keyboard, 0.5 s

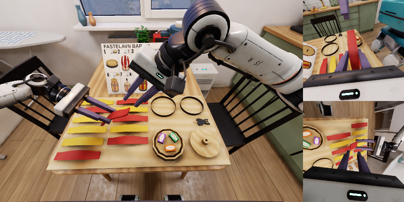R -60 272 245, -56 82 14, -79 -57 21, 30. L -164 381 255, 86 48 -18, -19 -2 -98, 38. Base. Head 0 49. Camera 539, 0 75 66, 100 0 0

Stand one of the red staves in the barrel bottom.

R> a19 f11 w5 i2 q1 j6 L> a9 r14 w16 e2 l7 x37
